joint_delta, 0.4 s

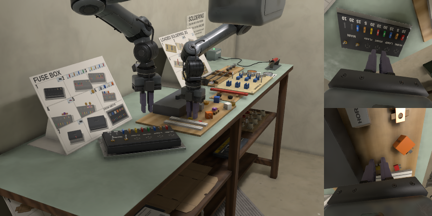R joints 29 45 -77 105 -62 -46 43, 272 -198 24, 0 0 -100, -100 1 0, 18. L joints 81 31 -120 121 -63 -24 -49, 300 139 151, 0 -1 -100, -70 -71 1, 14. Torso joints 631. Base. Camera -436 1377 649, 45 -83 -33, -88 -48 1

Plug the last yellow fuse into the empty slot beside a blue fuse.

R478532527587553503530496 L457580531521606558456500 B500500500
